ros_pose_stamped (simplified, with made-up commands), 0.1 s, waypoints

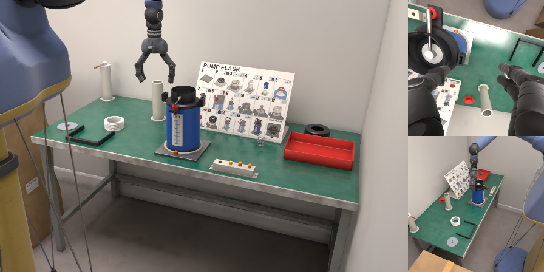R 674 -209 319, 0 0 -100, -17 99 0, 104, tips 0 -68 177, 15 58 178, -15 59 178. Base. Camera -837 -968 846, 85 30 -43, 34 -94 2
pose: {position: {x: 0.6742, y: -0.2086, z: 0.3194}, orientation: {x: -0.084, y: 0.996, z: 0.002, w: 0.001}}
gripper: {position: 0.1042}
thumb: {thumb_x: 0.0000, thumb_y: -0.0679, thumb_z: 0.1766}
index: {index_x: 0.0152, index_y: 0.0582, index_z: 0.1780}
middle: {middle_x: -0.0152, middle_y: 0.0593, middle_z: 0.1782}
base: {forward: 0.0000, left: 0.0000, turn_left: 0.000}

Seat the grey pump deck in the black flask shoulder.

pose: {position: {x: 0.6743, y: -0.1352, z: 0.2993}, orientation: {x: -0.121, y: 0.993, z: 0.006, w: 0.003}}
gripper: {position: 0.0794}
thumb: {thumb_x: 0.0000, thumb_y: -0.0564, thumb_z: 0.1766}
index: {index_x: 0.0152, index_y: 0.0426, index_z: 0.1720}
middle: {middle_x: -0.0152, middle_y: 0.0440, middle_z: 0.1742}
base: {forward: 0.0000, left: 0.0001, turn_left: 0.000}
